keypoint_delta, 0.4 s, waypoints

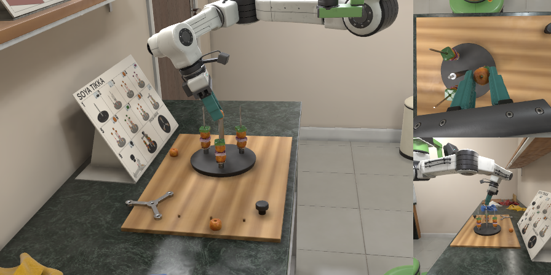R -1 479 1239, 40 91 0, -1 0 -100, 26. Base. Camera 1494, -2 41 91, 100 6 0

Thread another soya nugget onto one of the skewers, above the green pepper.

R500545500499501496499501505 B500500500
